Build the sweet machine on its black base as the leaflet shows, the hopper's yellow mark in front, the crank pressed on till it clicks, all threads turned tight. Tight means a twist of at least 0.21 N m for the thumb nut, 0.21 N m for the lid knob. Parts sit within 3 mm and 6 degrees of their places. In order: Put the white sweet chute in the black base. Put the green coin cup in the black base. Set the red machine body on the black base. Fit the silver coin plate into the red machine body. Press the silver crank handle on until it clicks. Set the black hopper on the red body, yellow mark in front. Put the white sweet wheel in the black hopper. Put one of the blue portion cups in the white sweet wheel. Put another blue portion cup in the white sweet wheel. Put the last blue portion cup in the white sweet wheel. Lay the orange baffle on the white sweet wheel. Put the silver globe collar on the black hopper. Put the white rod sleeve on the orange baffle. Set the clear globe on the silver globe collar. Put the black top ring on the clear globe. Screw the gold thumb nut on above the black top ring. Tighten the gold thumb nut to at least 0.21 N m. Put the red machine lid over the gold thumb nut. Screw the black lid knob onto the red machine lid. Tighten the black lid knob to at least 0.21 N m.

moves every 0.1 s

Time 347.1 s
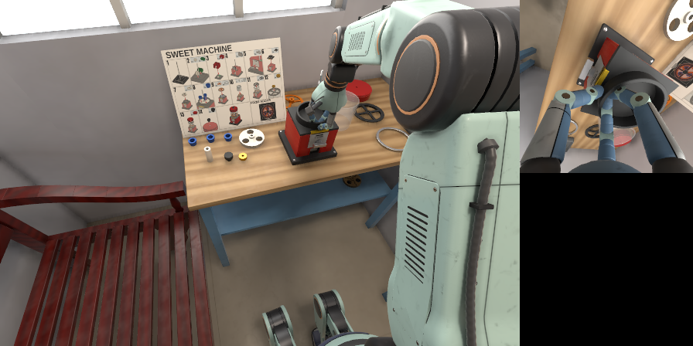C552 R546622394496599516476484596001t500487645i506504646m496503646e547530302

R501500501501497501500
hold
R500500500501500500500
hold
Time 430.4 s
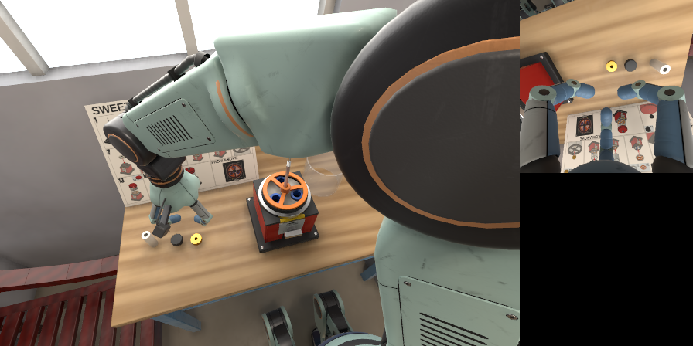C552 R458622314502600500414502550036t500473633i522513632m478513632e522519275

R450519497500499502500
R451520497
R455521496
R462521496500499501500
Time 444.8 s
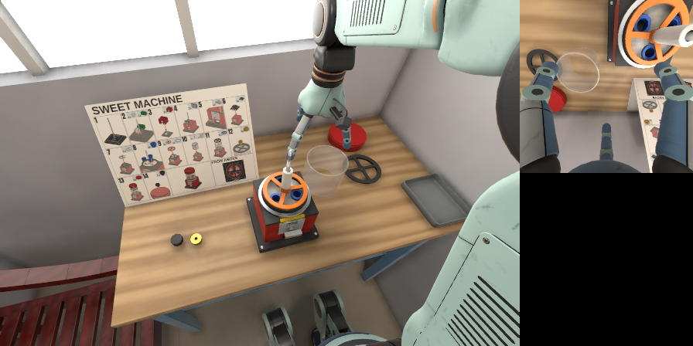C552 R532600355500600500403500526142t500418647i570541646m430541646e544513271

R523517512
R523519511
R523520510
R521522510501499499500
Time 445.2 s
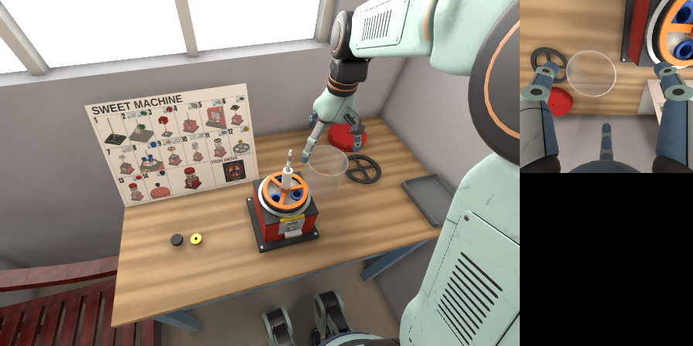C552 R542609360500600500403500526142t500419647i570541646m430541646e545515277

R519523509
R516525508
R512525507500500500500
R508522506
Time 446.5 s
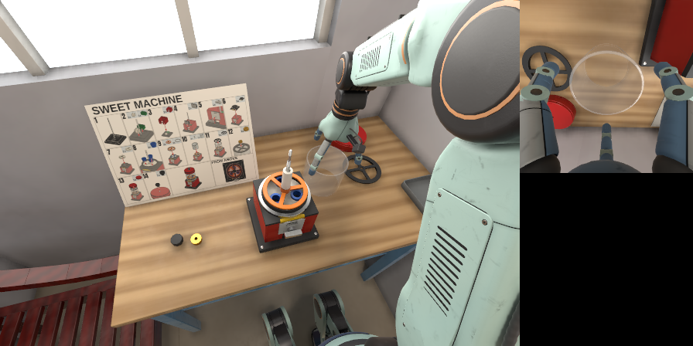C552 R549626364500600500403500525142t500419647i570541646m430541646e547520288

R499517500
R500512500
R500509499
R500506499
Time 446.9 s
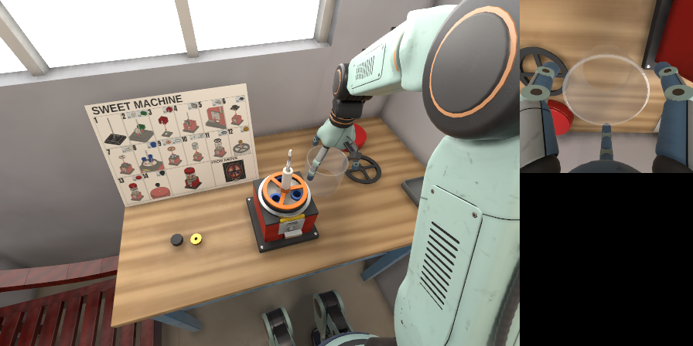C552 R549632364500600500403500525142t500419647i570541646m430541646e547521290

R500502500
hold
Rt500504500i495497500m505497500
hold
Rt500504500m504497500
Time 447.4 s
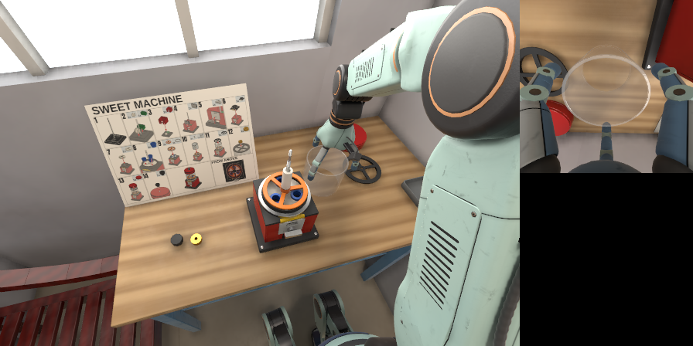C552 R549632364500600500403500525136t500423647i565538647m435538647e547522290

Rt500503500i496498500m504497500
Rt500503500i496497500m504497500
Ri496497500m504498500
Rt500503500i496497500m504498500
Rt500503500i496498500m504498500
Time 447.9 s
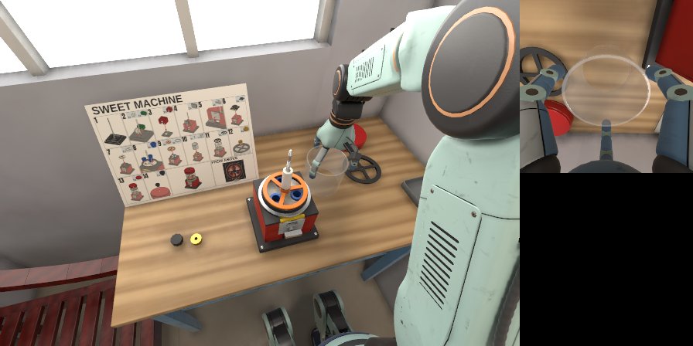C552 R549632364500600500403500525124t500428647i560534647m440534647e547522290

Rt500503500i496498500m504498500
Rt500503499i500501500m499500500
Rt500504499i500501500m499500500
Rt500504500
Rt500501500i498499500m502499500
Rt500504501i493495501m508496501
Rt500507501i488492501m512493501
Rt500509502i487492502m513492502
Rt500509501
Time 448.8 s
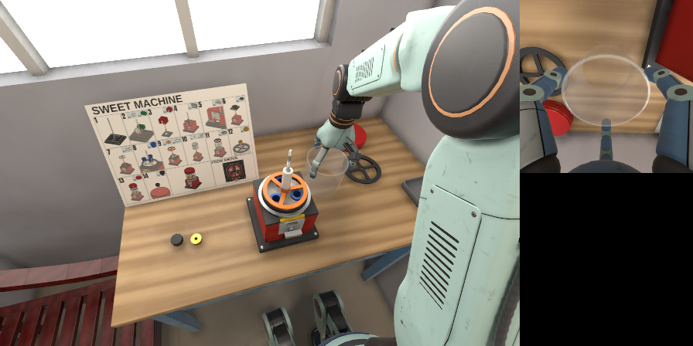C552 R549632364500600500403500525118t500432647i558533647m442533647e547522290

hold
hold
R499489499500499500500
R498476497
R495463493500498500500
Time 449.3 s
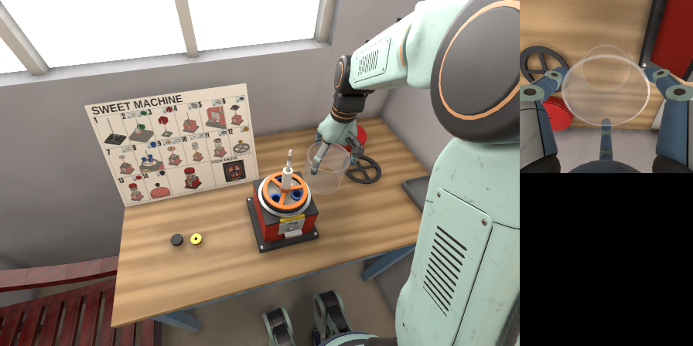C552 R549625363500600500403500524117t500432647i557533647m442533647e546520288

R492453490500497500500
R490449488500496500500
R490448487500496500500
R489448487500496500500
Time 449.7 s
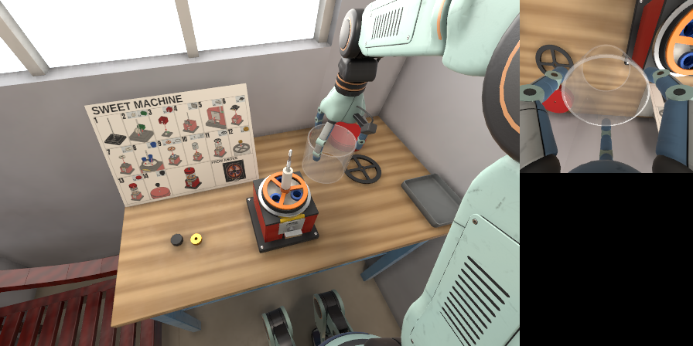C552 R544603358501600501402500518117t500432647i557533647m442533647e546514275

R488448486500496500500
R488449486499496500500
R488449485499496500500
R487450485499496500500
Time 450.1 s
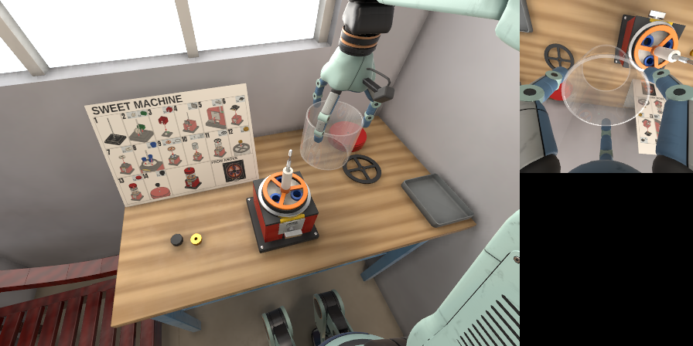C552 R539581352501600501401501512117t500432647i557533647m442533647e545511265

R486451483500496500500
R484452482500497501500
R482454480499497501500
R477458478499496500500
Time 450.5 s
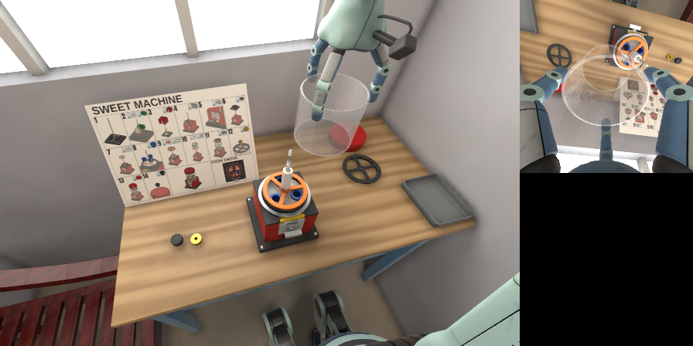C552 R532560343500600500400500507117t500432647i557533647m442533647e546509258

R471465475500496500500
R465481472500497500500
R462500472499497501500
R471522480499497501500
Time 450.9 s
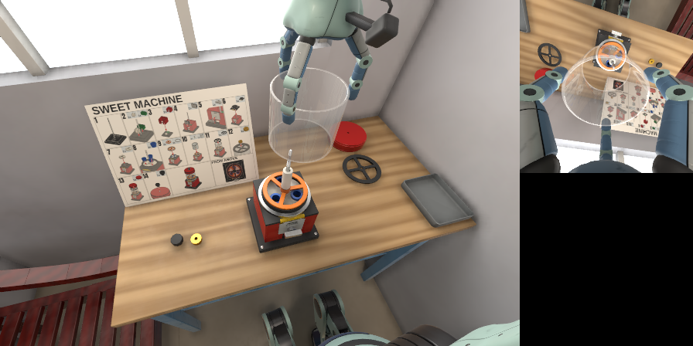C552 R517555332501600501400501502117t500432647i557533647m442533647e549508253

R484540490
R493551497
R498552499
R500550500
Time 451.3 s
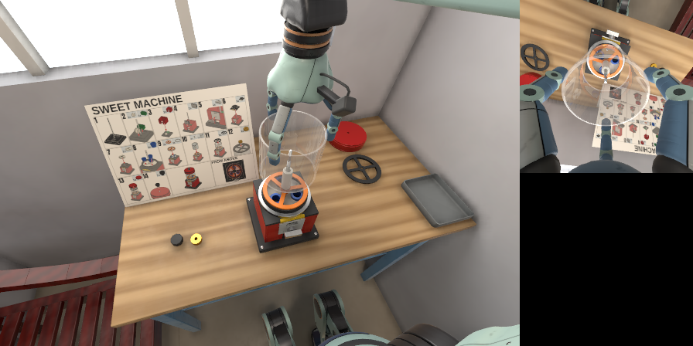C552 R514577330500600500400500501117t500432647i557533647m442533647e550508250

R500543500
R500532500
R500520500
R500509500
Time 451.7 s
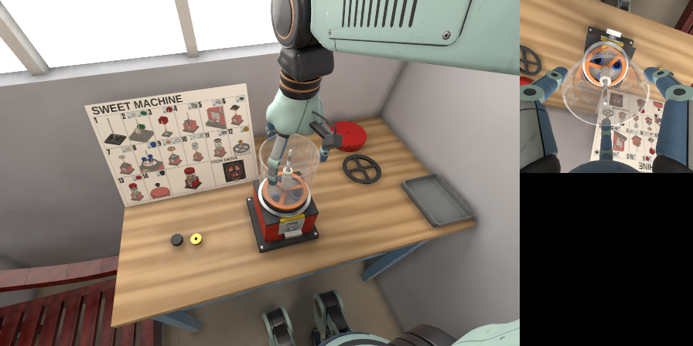C552 R514589330500600500400500501117t500432647i557533647m442533647e549508252

hold
hold
hold
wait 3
R500501499
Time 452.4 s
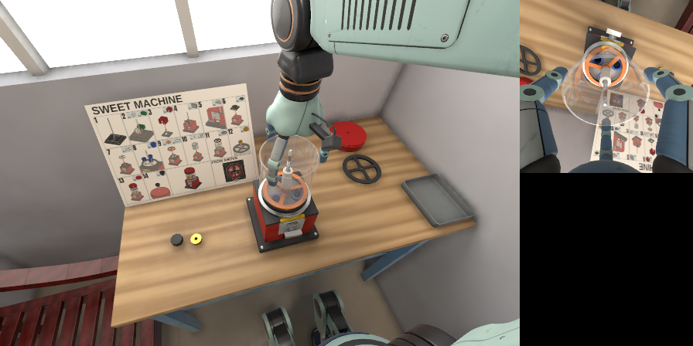C552 R514590330500600500400500501117t500432647i557533647m442533647e549508252

R501503499i489492501m511492501
R501504500
R500505500
R500506500
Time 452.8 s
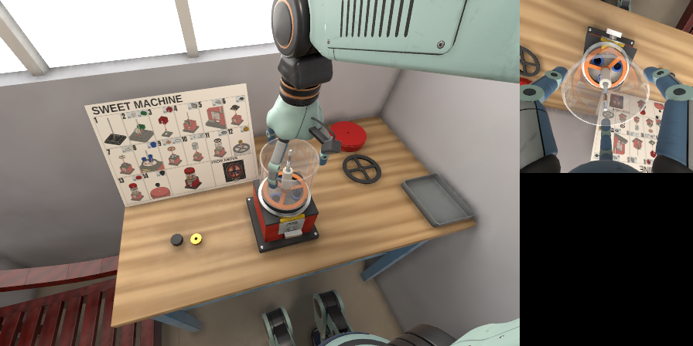C552 R514592330500600500400500501118t500432647i558533647m442532647e549508252

R501505499
R501505499
R500505500
R500505500
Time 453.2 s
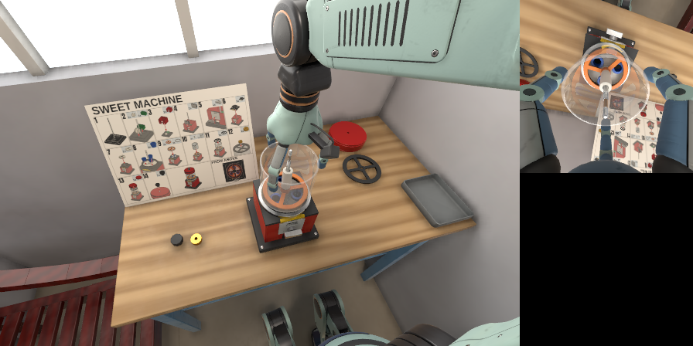C552 R514594330500600500400500501118t500432647i558533647m442532647e549508253

R501505500
R501505500
R500505500
R500505500
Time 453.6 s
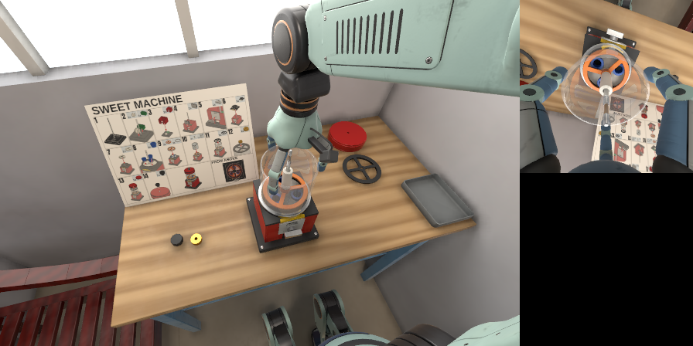C552 R514597330500600500400500501118t500432647i558533647m442532647e549508253

R500505500
hold
R500499500
hold
R500500500
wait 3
Rt500509501i490494501m510493501
Rt500504501i496497501m504497501
Rt500499500i501500500m499500500
Rt500497500i502501500m498501500
